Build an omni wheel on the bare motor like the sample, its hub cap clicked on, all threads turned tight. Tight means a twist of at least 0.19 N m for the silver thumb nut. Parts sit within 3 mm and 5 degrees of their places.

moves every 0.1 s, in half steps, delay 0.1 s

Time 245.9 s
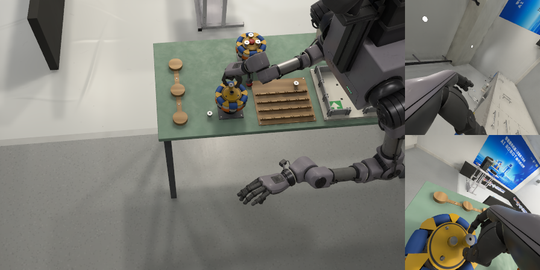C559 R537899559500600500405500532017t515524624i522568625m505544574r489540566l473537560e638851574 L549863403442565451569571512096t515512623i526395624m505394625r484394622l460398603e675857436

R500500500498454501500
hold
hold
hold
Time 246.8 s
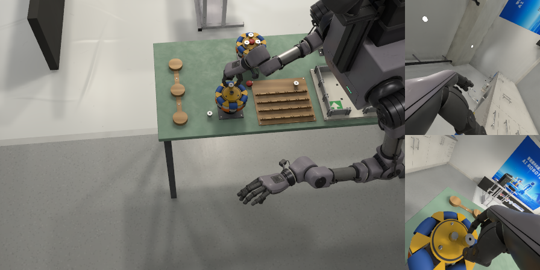C559 R537899559499600500400500506017t515524624i522568625m505544574r489540566l473537560e638845588 L549863403442565451569571512096t515512623i526395624m505394625r484394622l460398603e675857436

Rt500505500i500497500
hold
Rt500505500i500497500
R498500501t500499500i500497501
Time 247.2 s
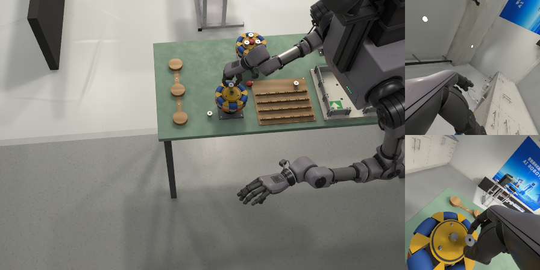C559 R537899559499600500400500506012t515528624i522566625m505544574r489540566l473537560e637844588 L549863403442565451569571512096t515512623i526395624m505394625r484394622l460398603e675857436

Rt500499500i500497501
Ri500496500
Ri499493500
Rt500508498i499492497l500500499
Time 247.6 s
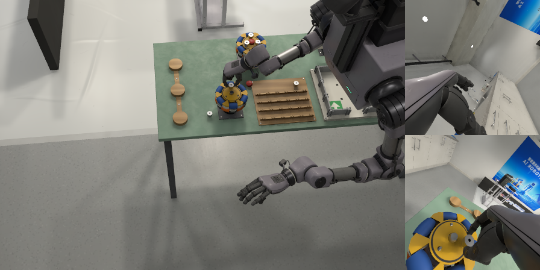C559 R536899559499600500400499506012t515526625i522563626m505544574r489540566l473537560e637844588 L548863403442565451569571512096t515512623i526395624m505394625r484394622l460398603e675857436

Rt502522493i499480492m500500498r500500497l500500498
Rt503533487i497470484m500500497l500500497
Rt504535485i497467482m500500497r500500497
R500500500500502500500m500500497r500500497l500500497
R500500500500516500500m500500497
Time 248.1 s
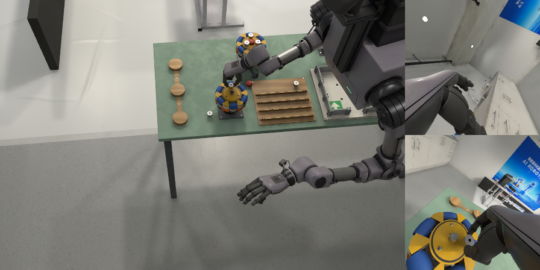C559 R536899559499600500400499506008t515529624i522561625m505544571r489540563l473537557e637845588 L549863403442565451569571512096t515512623i526395624m505394625r484394622l460398603e675857436

R503500501500530500500m500500497r500500497l500500498
R502500499500536500500m500500497r500500497l500500498
R501500502502536499500
R501498502502532499500t508532486m500500497r500501497l500501498
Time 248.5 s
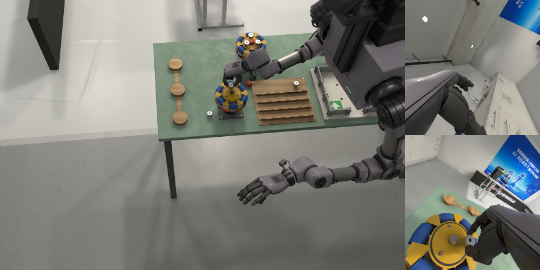C559 R537899559499600499403499524007t512530623i522561625m505544568r489540560l473537555e638848581 L548863403442565451569571512096t515512623i526395624m505394625r484394622l460398603e675857436

R501498502502528499500
R502498503500526500500t511532487m500500497l500501498
R502498503500526500500m500501498r500501499l500501499
R502498503502526499500
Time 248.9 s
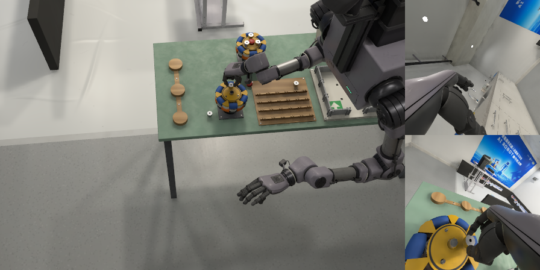C559 R537899559499600500410500544006t509531623i522560625m505544565r488541557l473538552e638852572 L548863403442565451569571512096t515512623i526395624m505394625r484394622l460398603e675857436

R503500501501526497500
R503500501499526498500t513532486r500501499l500501499
R503500501500524500500
R503498501502520499500
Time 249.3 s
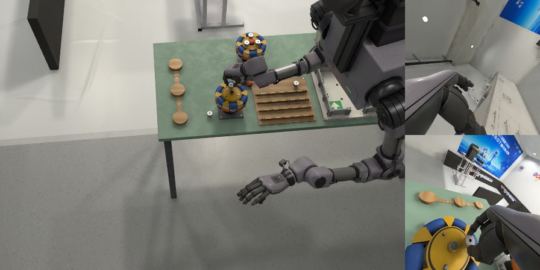C559 R537899559500600499420500560006t508532623i522560625m505545563r488542556l472539552e636854565 L548863403442565451569571512096t515512623i526395624m505394625r484394622l460398603e675857436

R503498501502514499500
R503500501500510500500t515532486l500501500
R503500501500508500500
R503498501499508498500
